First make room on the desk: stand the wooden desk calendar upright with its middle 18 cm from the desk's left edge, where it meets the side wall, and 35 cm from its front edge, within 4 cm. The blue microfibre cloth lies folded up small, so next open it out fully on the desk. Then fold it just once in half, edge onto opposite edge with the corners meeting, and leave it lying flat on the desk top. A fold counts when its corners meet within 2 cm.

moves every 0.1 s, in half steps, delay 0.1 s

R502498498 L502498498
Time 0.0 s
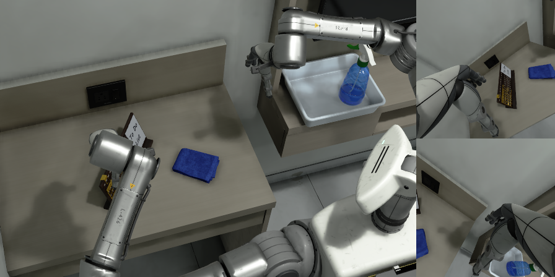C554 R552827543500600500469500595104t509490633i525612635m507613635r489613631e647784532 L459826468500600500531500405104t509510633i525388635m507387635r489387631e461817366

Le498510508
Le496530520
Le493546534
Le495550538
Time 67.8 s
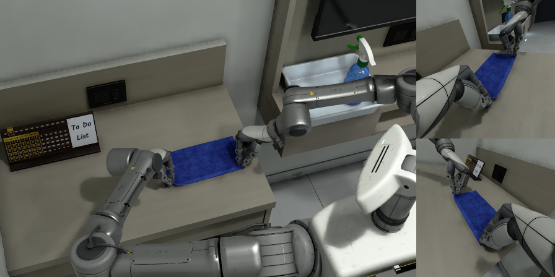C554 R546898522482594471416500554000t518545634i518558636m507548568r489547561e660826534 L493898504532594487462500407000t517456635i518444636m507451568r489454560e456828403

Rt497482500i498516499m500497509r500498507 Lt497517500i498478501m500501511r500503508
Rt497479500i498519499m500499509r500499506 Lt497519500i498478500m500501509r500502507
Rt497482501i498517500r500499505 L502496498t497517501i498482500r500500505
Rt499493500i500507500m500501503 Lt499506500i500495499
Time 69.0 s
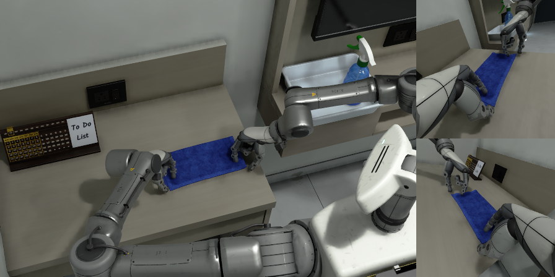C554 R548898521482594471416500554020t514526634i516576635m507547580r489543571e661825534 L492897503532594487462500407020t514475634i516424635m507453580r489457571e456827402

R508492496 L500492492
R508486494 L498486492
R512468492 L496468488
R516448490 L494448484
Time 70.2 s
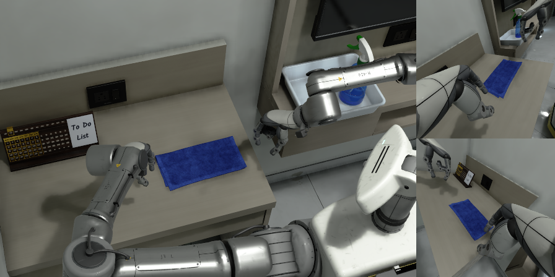C554 R562868516482596480424500565020t514526634i516576635m507547580r489543571e672805536 L477868489526596494476501403020t514475634i516424635m507453580r489457571e457797385

R512480496500504498500 L488480490
hold
hold
hold
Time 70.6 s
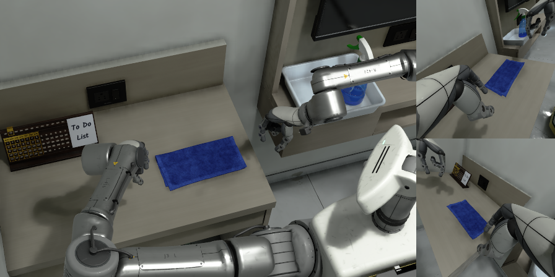C554 R564864516482597481426500567020t514526634i516576635m507547580r489543571e674801535 L475864488525597495479500402020t514475634i516424635m507453580r489457571e459790382

R504498498 L512510510500494498500t500502500i500498500
L520522522500490498500t499506500i500494500
L523528530500488498500t499509500i500491500
L523530532500486498500t498510500i500489500
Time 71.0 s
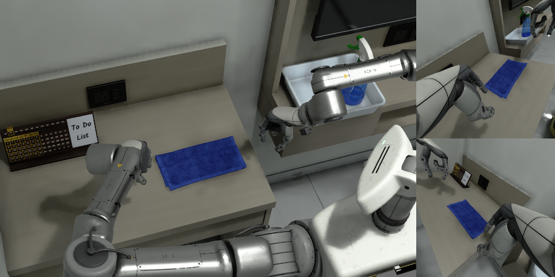C554 R564864516482597481426500567020t514526634i516576635m507547580r489543571e674801535 L477868491527596496483500401025t514478634i516421636m507453580r489457571e458794384

L523530530500484496500t498511500i500489500e491542528
L523530528500486498500t498511500i500489500e492542524
L523530528500486498500t498511500i500489500
R502498498 L523534528502484498500t498511500i500489500
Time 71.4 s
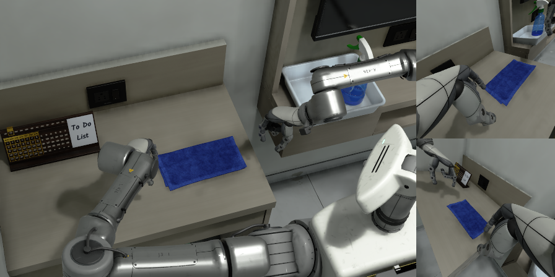C554 R564864516482597481426500567020t514526634i516576635m507547580r489543571e674801535 L482874498529596498494499400045t512491634i516406636m507453580r489457571e456803388

L523536528502484498500t498510500i500490500
L521532528502484498500
L521534526502484498500
L521536526502484498500
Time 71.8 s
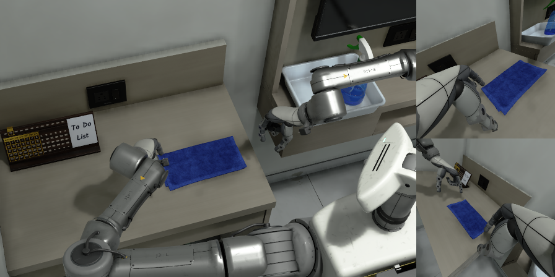C554 R564864516483597481426500567020t514526634i516576635m507547580r489543571e674801535 L486882505531595502505500400063t510503634i516395636m507453580r489457571e455814393

L520536524500484498500
L520536524500484496500
L518534522502484498500
L516528518502486498500
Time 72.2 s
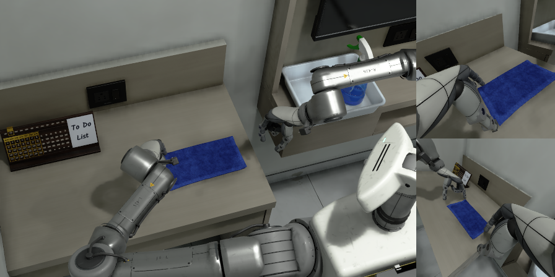C554 R564864516483597481426500567020t514526634i516576635m507547580r489543571e674801535 L490889510533594505516499401063t510503634i516395636m507453580r489457571e456827397

L512516510
hold
hold
hold
L504508498504494502500
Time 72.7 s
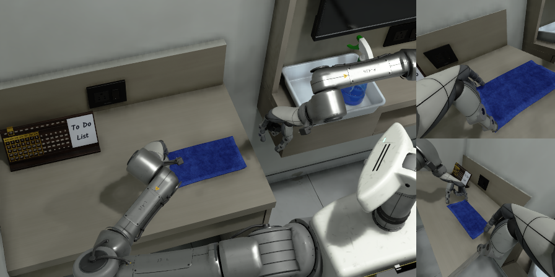C554 R564864516482597481426500567020t514526634i516576635m507547580r489543571e674801535 L492893513534594507522500402063t510503634i516395636m507453580r489457571e458835398

L504518498506490502500
L506522496506492502500
L504516498506496502500
L504510498
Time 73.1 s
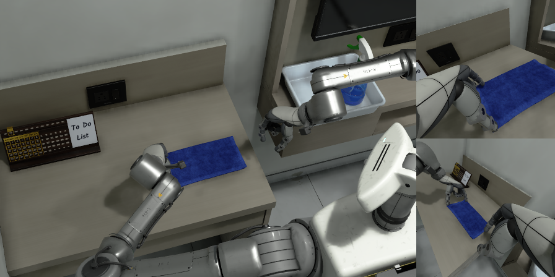C554 R564864516482597481426500567020t514526634i516576635m507547580r489543571e674801535 L492897513532594512526503404063t510503634i516395636m507453580r489457571e460840396

L502504498
L500500502
L498498504500502500500
L496498504500504500500i500501500
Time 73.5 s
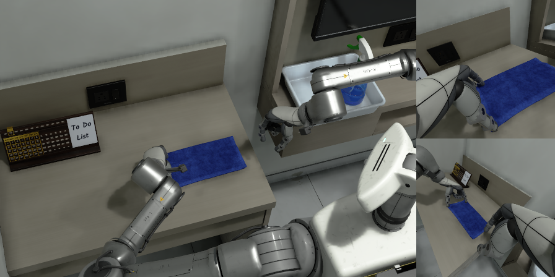C554 R564864516482597481426500567020t514526634i516576635m507547580r489543571e674801535 L492898513532594513527505404063t510503634i516395636m507453580r489457571e461842396

L496498504500504500500t500494501i500507501m500500499r500500499
L496496506498504500500t500488501i500513502m500500496r500500497
L498496506498504500500t500486501i500513501
Lt499492500m500500496r500500497
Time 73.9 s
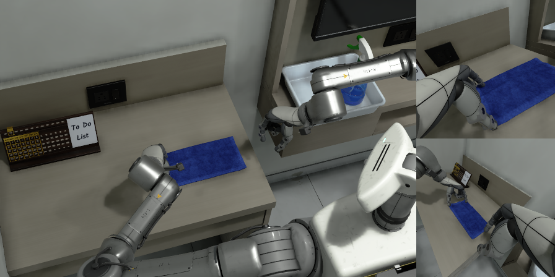C554 R564864516483597481426500567020t514526634i516576635m507547580r489543571e674801535 L491898514532594512524504403055t510498635i516401637m507453579r489457570e460840397

L500496500500502500500t499499500i500501500m500500497r500500497
Lt499501499i500498499m500500497r500500497
Lt499503499i500496499m500500497r500500497
Lt498511498i500487498m499500506r500500505
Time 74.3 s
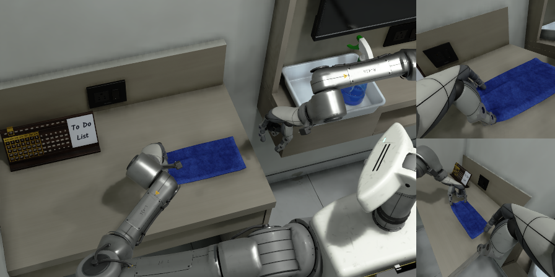C554 R564864516483597481426500567020t514526634i516576635m507547580r489543571e674801535 L490898515533594511523503403045t512492635i516408637m507453574r489457566e459839398

hold
hold
hold
L502478498t500501500
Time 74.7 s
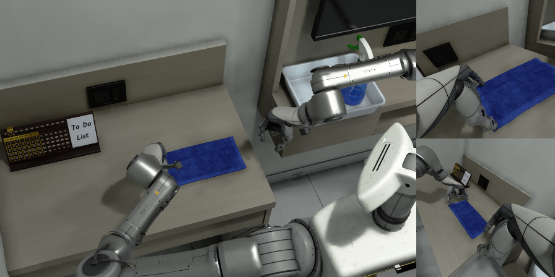C554 R564864516483597481426500567020t514526634i516576635m507547580r489543571e674801535 L490898515533594511523503403061t510502634i516396635m506453580r489457571e460839398

L502458496
L494446490500504500500
L486446482500510500500
L477450474498512502500
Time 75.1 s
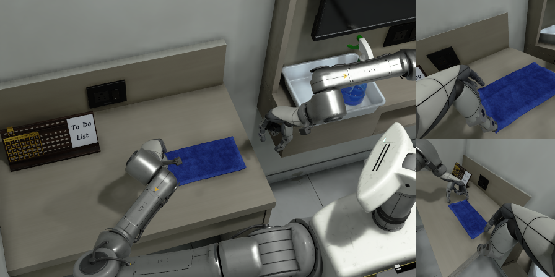C554 R564864516483597481426500567020t514526634i516576635m507547580r489543571e674801535 L490893514533594511522504403063t510503633i516395635m506453580r489457571e458834397

L473458469496514504500
L475470469494512504500
L478480476494510504500
L488490486
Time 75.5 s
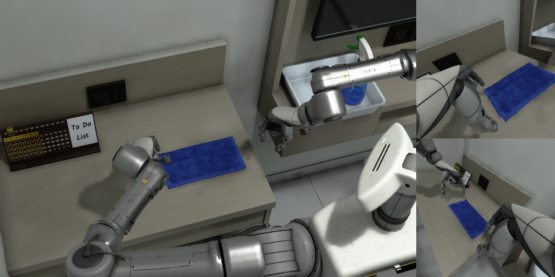C554 R564864516482597481426500567020t514526634i516576635m507547580r489543571e674801535 L484883508532595506512502401063t510503633i516395635m506453580r489457571e455819394

hold
hold
hold
R496506500500498500500t501503500i500498500 L506496498500508502500t501495500i500505500
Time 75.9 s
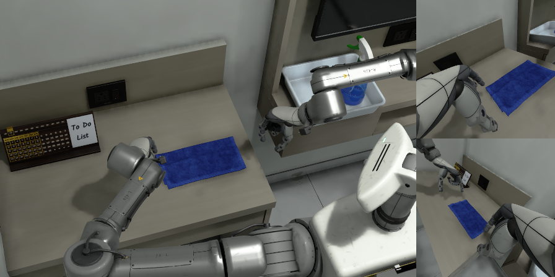C554 R564864516483597481426500567020t514526634i516576635m507547580r489543571e674801535 L482882506531595503510500401063t510503633i516395635m506453580r489457571e455816393

R490514500500494502500 L512498498500516502500t501492500i500509500
R488518500500492502500t501514497i501487497m500500498r500501498 L514498498500520504500t502489500i500511500
R488520500500492502500t500501500i500499500m500500501r500501500 L514500496500522504500t502489500i500511500
R486520500500494502500t500503500i500497500m500500501 L514500496500522504500t502489500i500511500
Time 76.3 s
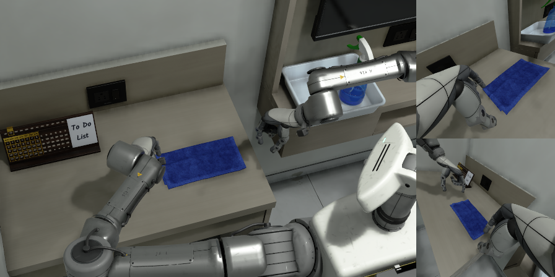C554 R561868516483596480423500564008t516533633i517569634m507547579r489544570e672803536 L484882506529596500499500400048t511494634i516405635m506453580r489457571e455815395

R486522502500494502500t500510498i501491498m500500498r500500498 L516502496500522504500t502489500i500511500
R488522502500494502500t500498500i500501500m499501500r500499501 L516502498500522504500t502489500i500511500
R488524502500494502500t499494501i499504501 L516502498500522504500t501491500i500511500
R488522502500494502500r500500502 L516504496500522504500t501493500i500511500
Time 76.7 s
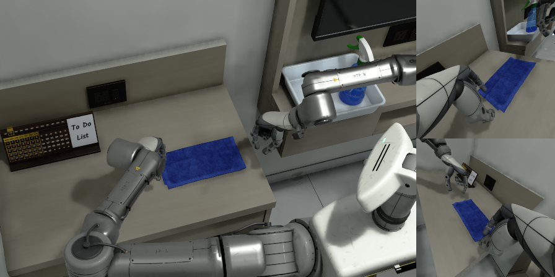C554 R558872517483596479420499561001t517538632i517565633m507547578r489544570e670807536 L486883505526596496484500401030t513482634i516417635m506453580r489457571e455815397

R488522502502496502500m500500501 L518504496502522506500t501494500i500506500
R486522502502496504500 L518504498502522506500t501493500i500504500
R486524502502496504500 L518504498502522504500t499500500i500503500
R488526504502496502500 L516504496502522504500t500490498i501515497m500500498r500500498
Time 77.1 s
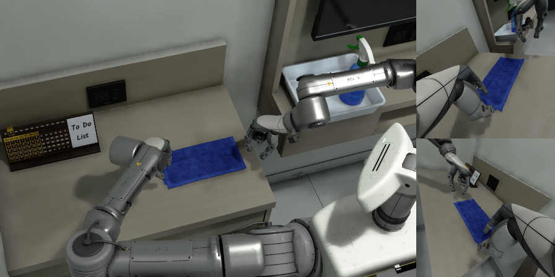C554 R554878517482596479418497557015t515529634i516572635m507547580r489544572e667811536 L490884505521597493466500406016t515472634i517427635m506453580r489457571e455817400

R490524504502498504500 L516504496504520504500t500500501i500502500m500500501r500500501
R490520504504498506500 L518506496504520504500t500498501m500500501r500500501
R490516502506498508500 L518508496506520504500t500496499i500502499m500500501r500500501
R490518504508498510500 L518510496508520502500t501483495i502516495m500500497r500500497
